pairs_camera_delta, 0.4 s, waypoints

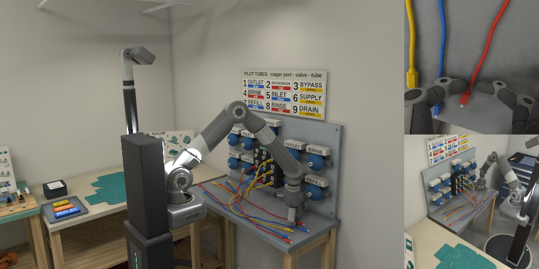R 457 435 1591, 9 96 25, 44 -26 86, 15, tips 0 -20 157, 30 125 157, 0 18 160, -30 125 157. Base. Camera 810, -4 -97 -23

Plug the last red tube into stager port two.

position x=+1 y=+2 z=+1 rotation rx=+0.1 ry=-0.1 rz=-0.1 grip=-9 thumb thumb_x=+0 thumb_y=+4 thumb_z=+1 index index_x=+0 index_y=+0 index_z=+0 middle middle_x=+0 middle_y=-5 middle_z=+0 ring ring_x=+0 ring_y=-1 ring_z=+0 | base forward=+0 left=+0 turn_left=+0.0
